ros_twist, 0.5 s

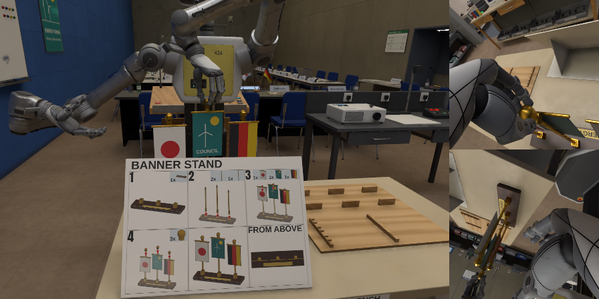R 406 -428 293, 23 91 33, -10 36 -93, 104, tips 9 -10 133, 25 112 135, 7 113 135, -11 113 131. L 480 -50 354, 0 0 -100, -73 -68 0, 16, tips 16 -35 133, 25 -68 135, 6 -67 135, -11 -63 131. Base. Camera 1476 -156 509, -94 16 -31, 16 99 2

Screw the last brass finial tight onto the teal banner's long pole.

right_twist: {linear: {x: 0.000, y: 0.001, z: 0.000}, angular: {x: 0.00, y: 0.00, z: 0.00}}
right_gripper: {position: 0.104}
right_thumb: {thumb_x: 0.000, thumb_y: 0.000, thumb_z: 0.000}
right_index: {index_x: 0.000, index_y: 0.000, index_z: 0.000}
right_middle: {middle_x: 0.000, middle_y: 0.000, middle_z: 0.000}
right_ring: {ring_x: 0.000, ring_y: 0.000, ring_z: 0.000}
left_twist: {linear: {x: 0.000, y: 0.001, z: 0.000}, angular: {x: 0.00, y: 0.00, z: -2.04}}
left_gripper: {position: 0.001}
left_thumb: {thumb_x: 0.000, thumb_y: 0.000, thumb_z: 0.000}
left_index: {index_x: 0.000, index_y: 0.000, index_z: 0.000}
left_middle: {middle_x: 0.000, middle_y: 0.000, middle_z: 0.000}
left_ring: {ring_x: 0.000, ring_y: 0.000, ring_z: 0.000}
cmd_vel: {linear: {x: 0.000, y: 0.000}, angular: {z: 0.000}}
